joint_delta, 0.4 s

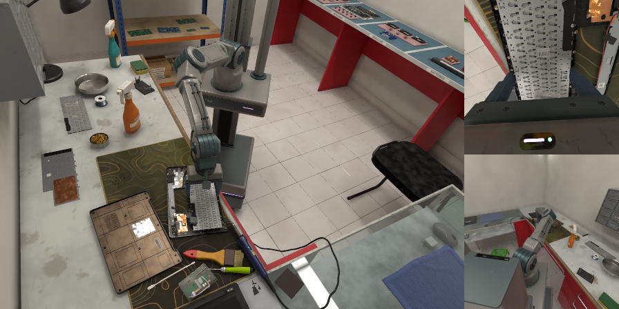R joints 21 71 56 61 -55 73 -172, 727 38 783, 0 0 -100, 35 -94 0, 94. Torso joints 433. Base. Camera 1351 145 1615, -71 -3 -71, -16 98 12

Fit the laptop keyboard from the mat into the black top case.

R501501499501499497500491
